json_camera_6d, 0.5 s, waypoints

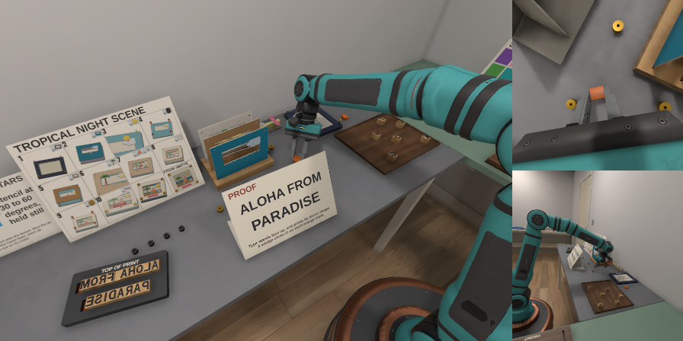R 145 -50 848, -11 90 42, -92 -24 29, 24. Base. Camera 632, -6 -68 -73
{"arm": {"position": [0.145, -0.050, 0.848], "rotation": [-0.367, 0.357, -0.859, -0.924, -0.245, 0.293], "gripper": 0.024}, "base": [0.000, 0.000, 0.000]}

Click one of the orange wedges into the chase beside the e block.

{"arm": {"position": [0.220, -0.107, 0.858], "rotation": [0.256, 0.829, -0.497, -0.967, 0.213, -0.143], "gripper": 0.000}, "base": [0.000, 0.000, 0.000]}
